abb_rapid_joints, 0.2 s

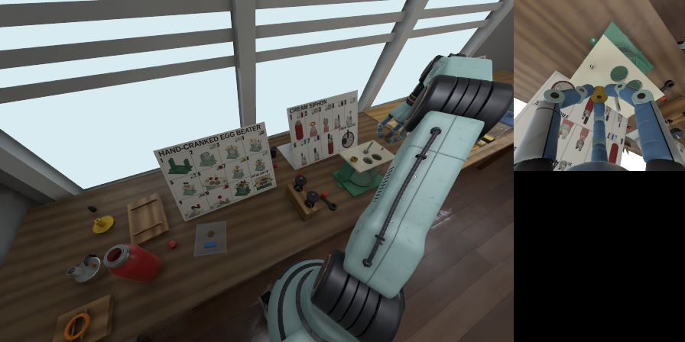R joints 62 43 57 7 77 -162, 322 -551 215, 5 1 -100, -15 99 0, 19, tips 0 -18 146, 15 9 146, -16 9 145. Torso joints 318. Base. Head -25 50. Camera 38 177 666, 58 -27 -77, -42 -91 0
MoveAbsJ [61.5,43.0,57.4,7.0,76.8,-161.8], vmax, fine, tool0;
g_MoveTo 19.5;
Set_thumb [0.0,-17.9,145.6];
Set_index [15.2,8.7,145.6];
Set_middle [-15.6,8.6,145.5];
Set_torso [317.9];
Set_base [0.0,0.0,0.0];
Set_head [-25.0,49.9];

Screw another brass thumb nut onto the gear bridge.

MoveAbsJ [62.5,47.8,52.3,7.0,76.6,-165.7], vmax, fine, tool0;
g_MoveTo 4.7;
Set_thumb [0.0,-8.9,141.3];
Set_index [1.5,2.2,138.6];
Set_middle [-2.3,1.3,138.8];
Set_base [-0.1,0.0,0.0];
Set_head [-24.9,50.0];
